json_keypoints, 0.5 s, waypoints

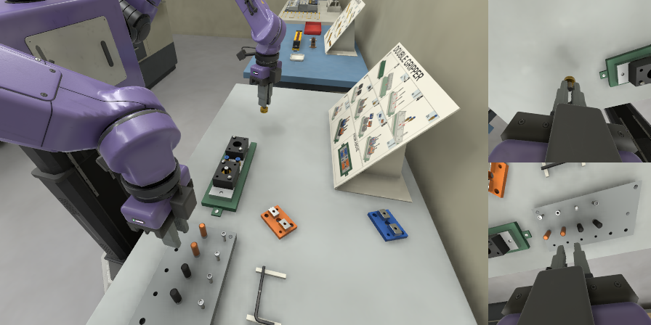R 439 -246 122, 0 0 -100, -1 -100 0, 19. L 485 272 111, 1 1 -100, -47 -88 -1, 11. Base. Camera 606 -409 471, -20 71 -68, 96 27 0
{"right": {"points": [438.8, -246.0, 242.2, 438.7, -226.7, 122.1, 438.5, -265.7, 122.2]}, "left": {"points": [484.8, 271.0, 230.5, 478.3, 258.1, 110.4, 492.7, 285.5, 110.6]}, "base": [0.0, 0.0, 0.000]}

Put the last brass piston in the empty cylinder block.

{"right": {"points": [438.4, -245.7, 242.2, 438.4, -226.4, 122.2, 438.2, -265.4, 122.3]}, "left": {"points": [446.1, 96.0, 247.3, 441.9, 87.2, 127.3, 451.2, 104.9, 127.3]}}
